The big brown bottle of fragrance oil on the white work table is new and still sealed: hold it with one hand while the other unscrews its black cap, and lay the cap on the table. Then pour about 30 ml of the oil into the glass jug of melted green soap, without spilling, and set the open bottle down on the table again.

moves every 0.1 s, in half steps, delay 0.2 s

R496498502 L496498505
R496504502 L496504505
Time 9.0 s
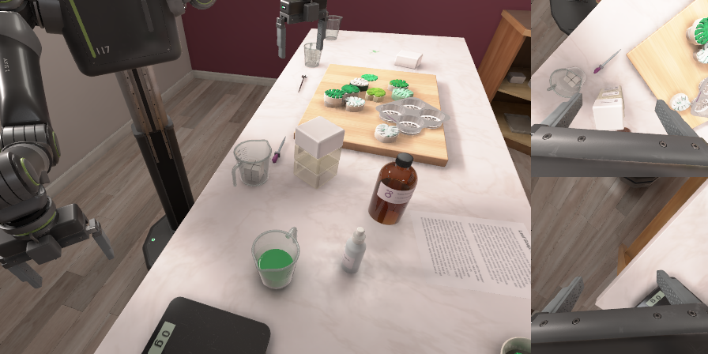C542 R410618321500600500589500546110e371589378 L523571454500600500589500546110e516482520

R496518502e503514497 L496516505e496510489
R499534502e503532497 L497532503e495528490
R499542502e503540497 L497540503e495536490
R497540500e503538497 L497538503e497534492
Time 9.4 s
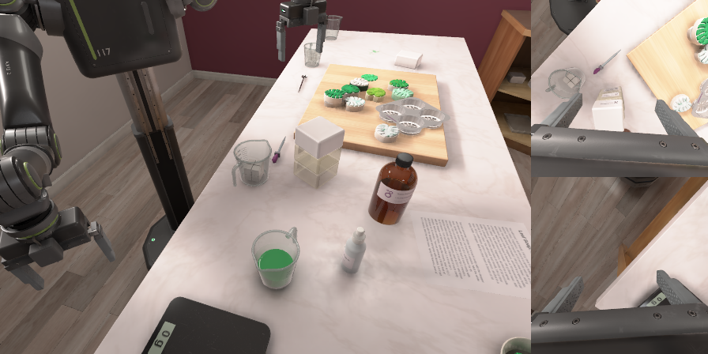C542 R410623321500600500589500545110e371593378 L523576455500600500589500545110e516486519

R496532502e503530497 L496530505e495528493
R496514502e503514497 L496514505e497512492
hold
hold
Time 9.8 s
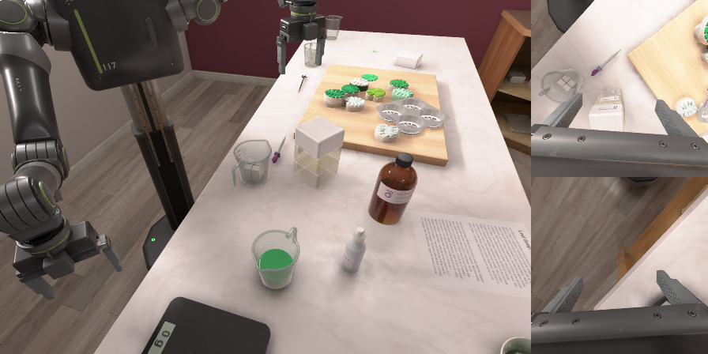C542 R410630321500600500589500546110e371600378 L524583454500600500589500546110e516493520

hold
hold
R507498501500504497500 L506500502498504496500
R518494500500510494495 L518502500498508493500
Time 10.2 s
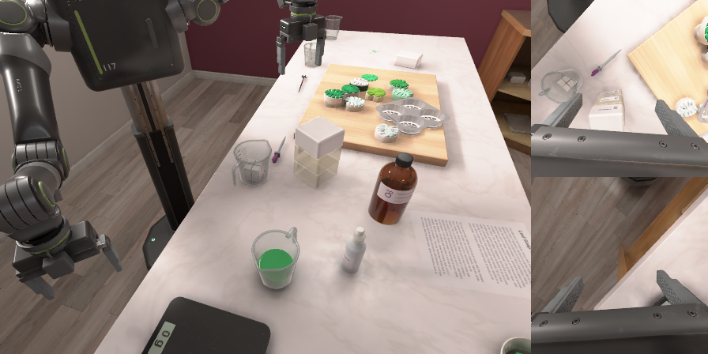C542 R410630321500600500589500545110e371600378 L524582454500600500589500546110e516493520

R535488499501520490500 L538506499496516486500
R554484499502530486491 L558510498494522479500
R574476498504540480500 L576514495493530472500
R586470499505548476494 L592516493492536467500
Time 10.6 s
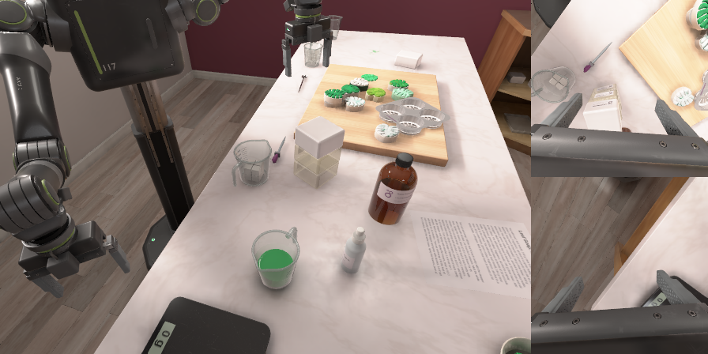C542 R418628320507600500595494532103e374597377 L532584453509599496593492535110e518496520

R592464498505552476500 L594516490492540464500
R592462501507552477495 L588514487492540461500
R588456503508554475500 L578512486492540461500
R584452507510554477495 L569508486495540461500
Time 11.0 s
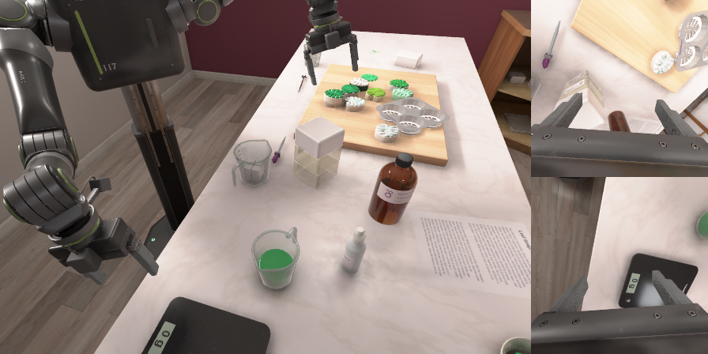C542 R439621319524597499597476493092e383590376 L553589450532593484595469509110e522504523

R580444515511554478500 L560504486496540459500
R578438520514554481496 L552500487496540459500
R570432527517554483500 L543498490496538459500
R564428533517554483496 L538494490497538458500
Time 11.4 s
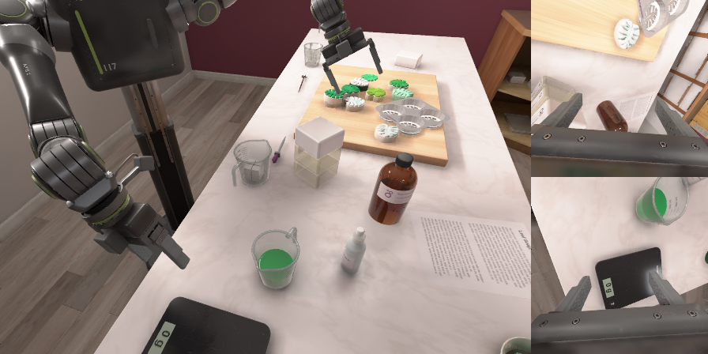C542 R458609322538592494581464453083e391584377 L568591445551580468580443483110e525511526

R562424538519554485500 L530492489497538458500
R558422540522554484495 L525490490497538458500
R557422542522554484500 L521488489497536458500
R554422545520554486496 L515488489497536458500
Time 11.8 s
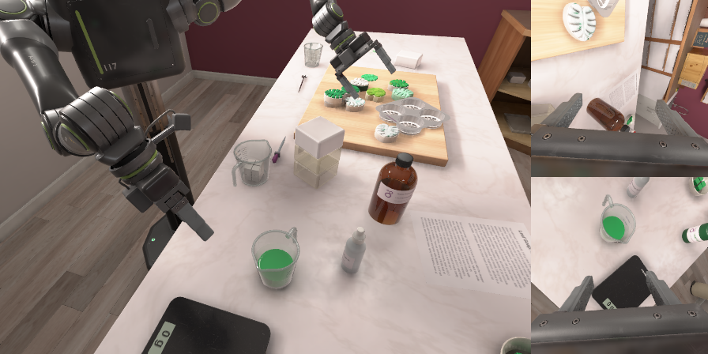C542 R472593329545589490549466420074e400578379 L576590441561561450551421465110e527523533

R553422546520554486500 L511488488497536455500
R550426546519552485495 L508490488497534455500
R542434543518546486500 L505490486499534456500
R536442537516540488496 L502490480501534456500
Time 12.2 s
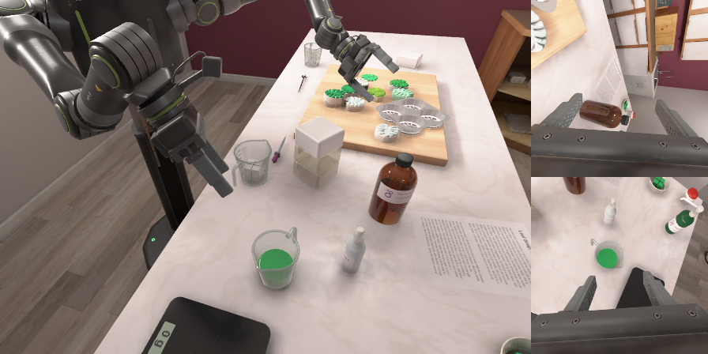C542 R484578337549586485514475404065e406572383 L580589437562542434517411458110e528535539

R526454531512532489500 L500492476501534456500
R519464524508524491495 L497494473501534456500
R510476516505516494500 L494498471503534454500
R504486511504510498500 L492498469503532457500
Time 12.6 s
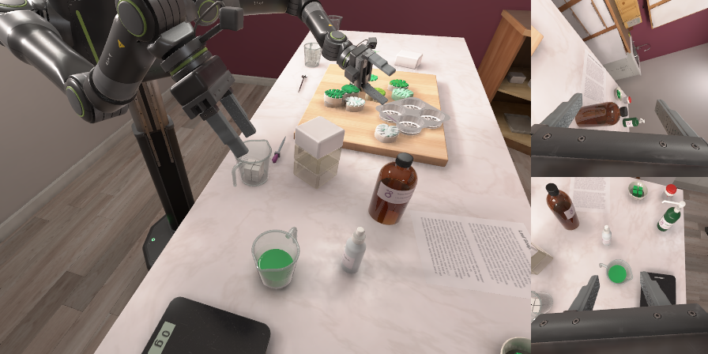C542 R493566345552583479483486403056e414564388 L581588431551521417470413460110e525559543

R500492506 L493498478502522470500
L495500490502512483500
L494502498504508490500
L494500498504506490500
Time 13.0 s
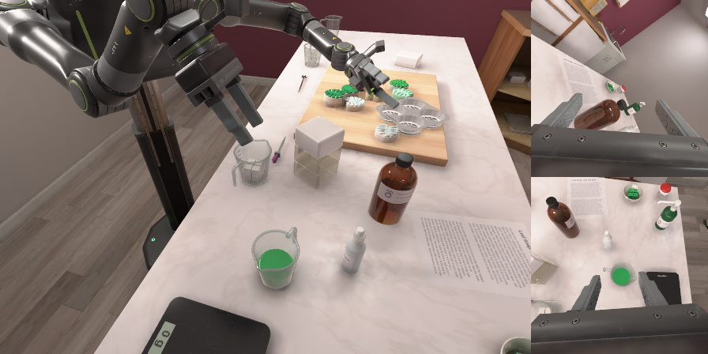C542 R494564346551583478478488403056e415563388 L581589425540512409444425466110e524572539

L494498498504506490500
L495498496504508490500
L495500496501508490500
L495500496501508490500
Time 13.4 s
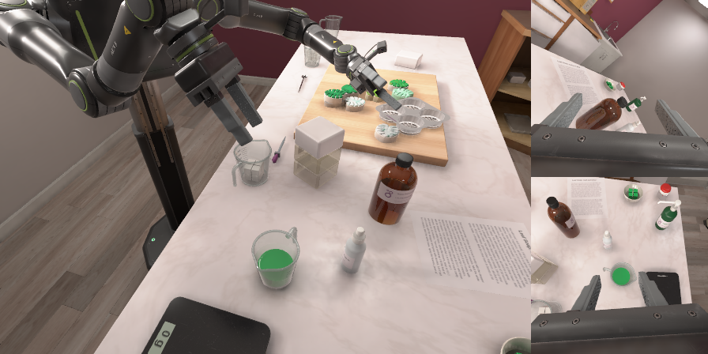C542 R494564347551583478478488403056e415563388 L580590423536511407436430467110e524575538

L495502485506514481500
L493506472511524467500
L492512461513530458500
L490514457516530458500
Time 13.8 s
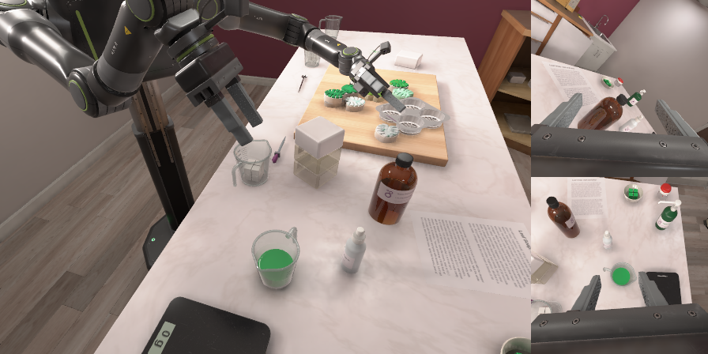C542 R494564347551583478478488403056e415563388 L580591418526510404422443473110e525580532

L489518455520530459500
L489522458523528459500
L489524464522524463500
L491522471521522467500
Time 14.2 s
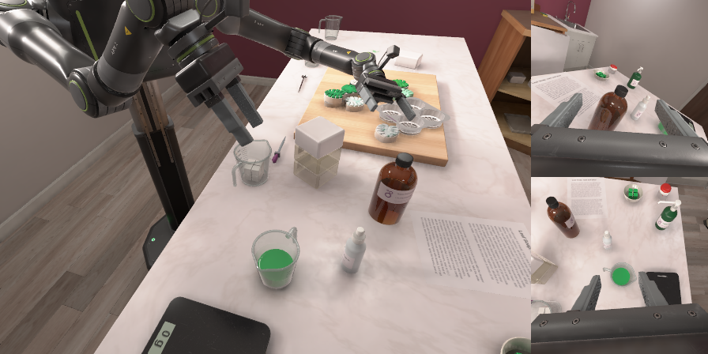C542 R494564346551583478478488403056e415563388 L578596408508518402404474488110e526587519

L493520478520518475500
L495516482516512482500
L495512488512508486500
L495506493508506491500
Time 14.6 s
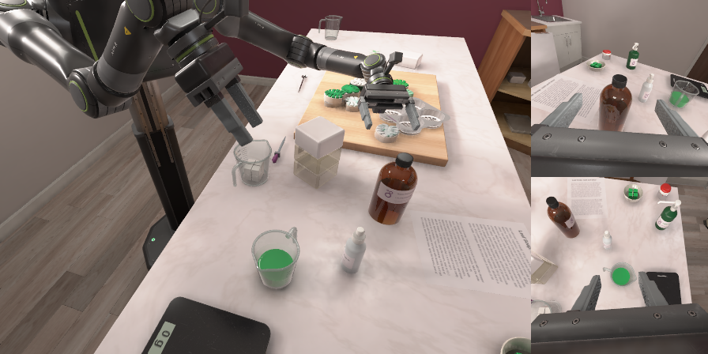C542 R494564346551583478478488403056e415563388 L577601402499531405400495499110e527589509

L496500499504502495500
L496498502
hold
hold
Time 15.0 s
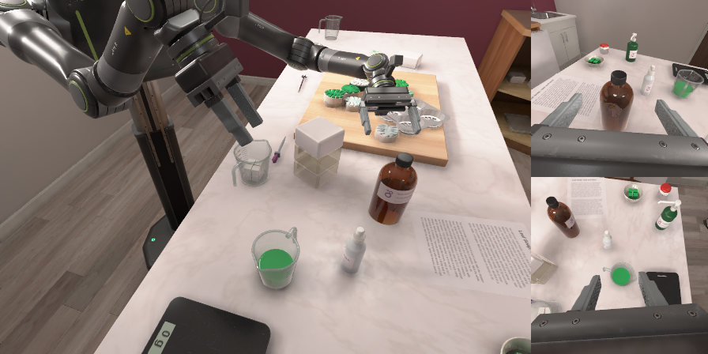C542 R494564347551583478478488403056e415563388 L577602401498535406400500502110e528589507

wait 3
R492496503 L493494502
R490496502 L492494503
hold
hold
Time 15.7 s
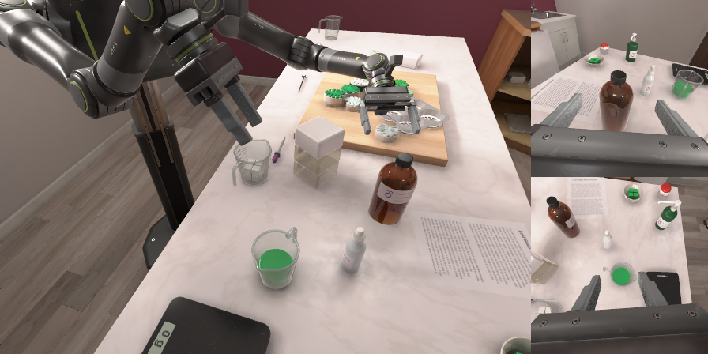C542 R493564347551583478478488403056e415563388 L577602401498535406400500502110e528589507

hold
L497506495
L496516486
L498532475
L499546465
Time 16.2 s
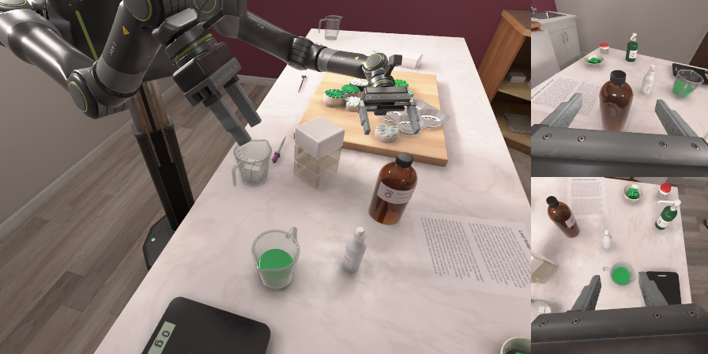C542 R493563347551583478478488403056e415563388 L577603400498535406400499502110e527590505

L500554457498500499500
L500556455
L498554451
L497548449501500498500
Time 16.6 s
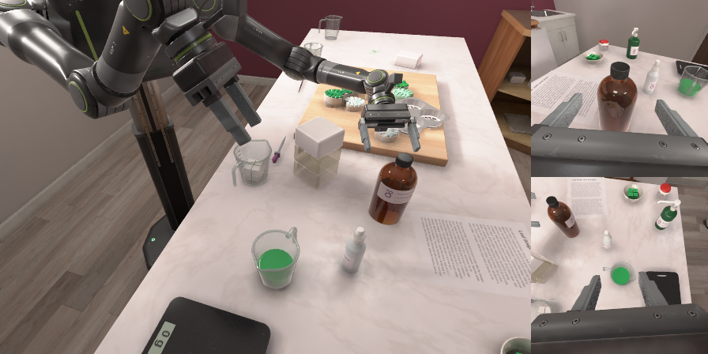C542 R493564346551583478478488403056e415563388 L577614392498534406400500502110e524596493

L496542446
L496534444
L495524448
L494516458
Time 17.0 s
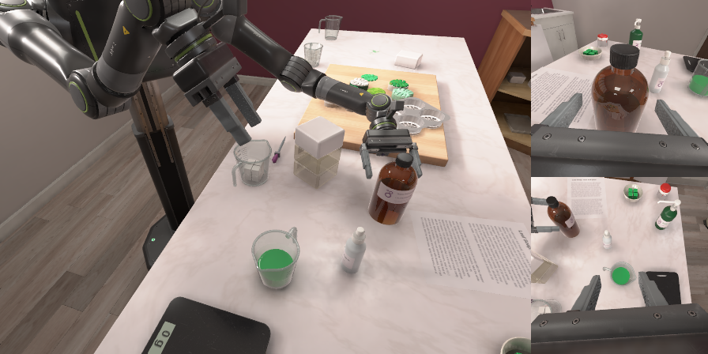C542 R493563347551583478478488403056e415563388 L577625380498534406400500502110e521595475

L494508473
R496498505 L495502488
L494498498
hold
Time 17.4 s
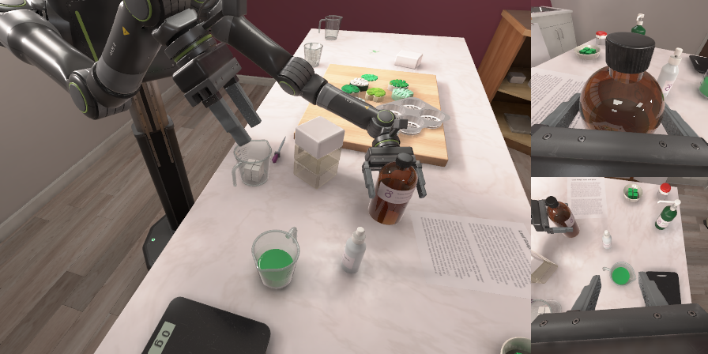C542 R493564346551583478478488403056e415563388 L578629371498534406400500502110e520590464

hold
hold
L490496502500500500460
L490496502500500500460
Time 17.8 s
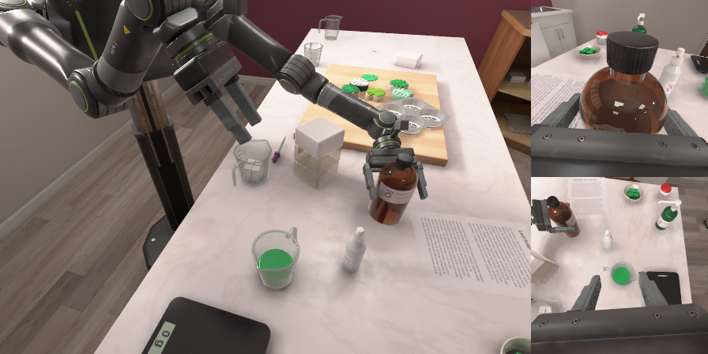C542 R493563347551583478478488403056e415563388 L578629371498534406400500502110e520589463

L490496502500500500460
hold
L490498502500500500460
L492498501500500500460
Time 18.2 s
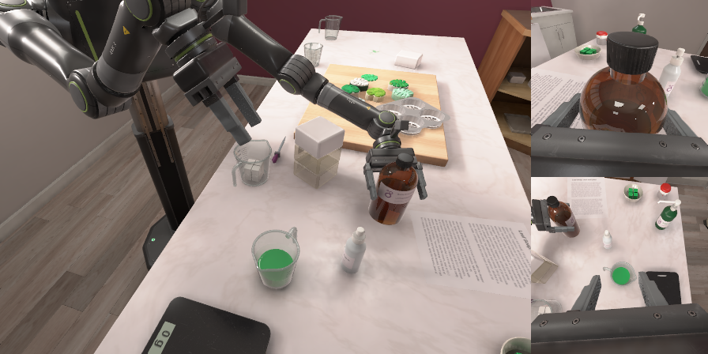C542 R493564347551583478478488403056e415563388 L578629371498534406400500502093e520589463

L493498502500500500490
L493498502500500500490
L492498503500500500490
hold
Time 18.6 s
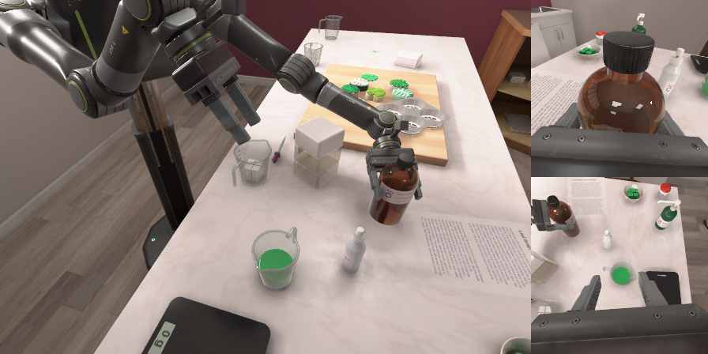C542 R493563347551583478478488403056e415563388 L578629370498534406400501503085e521588461

hold
hold
hold
L493488502
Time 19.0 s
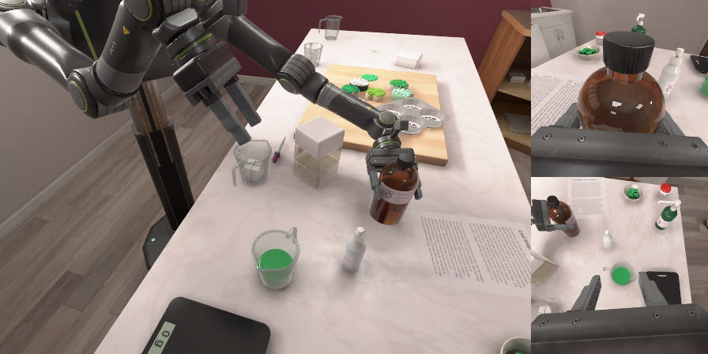C542 R493563347551583478478488403056e415563388 L578629371498534406400501503085e520589462

L493478502
L492454503498500499500
L489428504497502495500
L481408507498508485500
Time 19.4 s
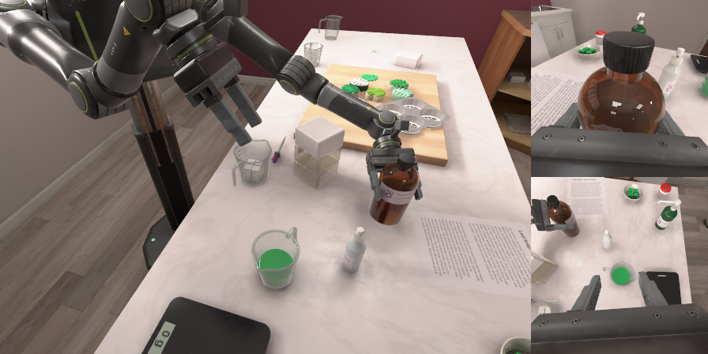C542 R494564346551583478478488403056e415563388 L578628370498535406400500502085e521591466

L470402503494516476500
L454406489494522473500
L437416474496524478500
L427426462497526479500
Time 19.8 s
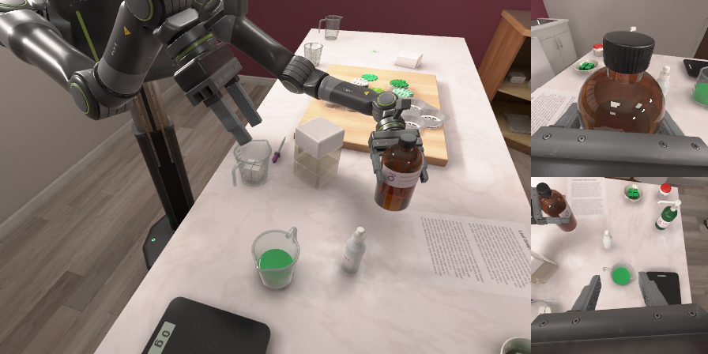C542 R493563347551583478478488403056e415563388 L574611370494533406401513511085e523592473

L419436459497526479500
L417440459496526480500
L414442462496526480500
L411450459499524480500
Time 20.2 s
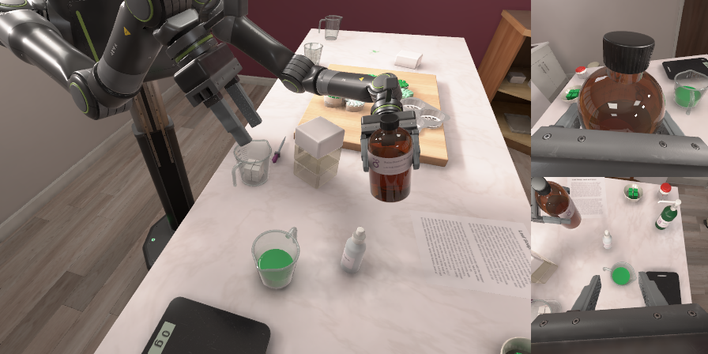C542 R494564346551583478478488403056e415563388 L558597362481533407409529529085e521591468

L409458458499524480500
L408470456499524480500
L406484455502524480500
L406500455506524481500
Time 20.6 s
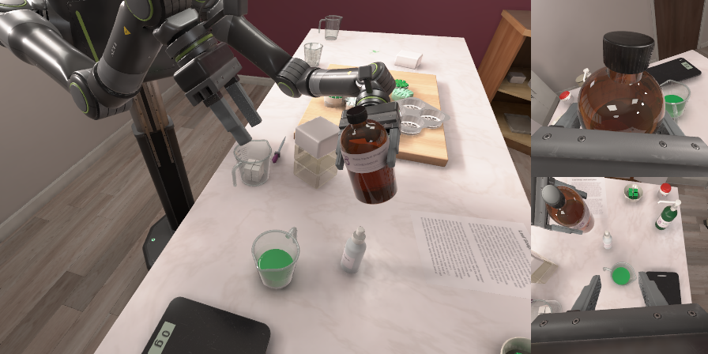C542 R494564347551583478478488403056e415563388 L540588352469535412421542544085e517591458

L409512458507522483500
L417516459506520484500
L427518462506516487500
L440516469506514490500
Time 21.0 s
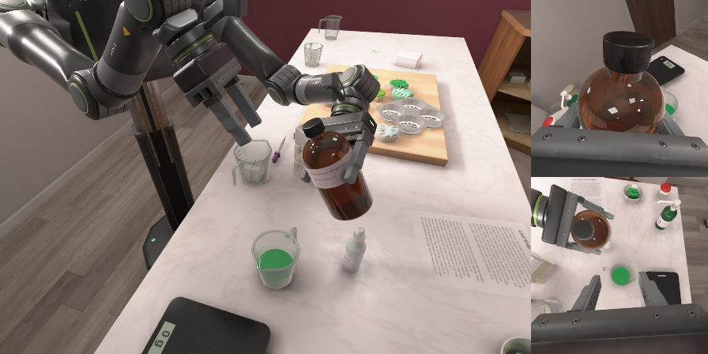C542 R493564346551583478478488403056e415563389 L520590342459543420436549559085e508591446

L454512476505510491500
L469504486504508493500
L481500494
L489496501500502497500
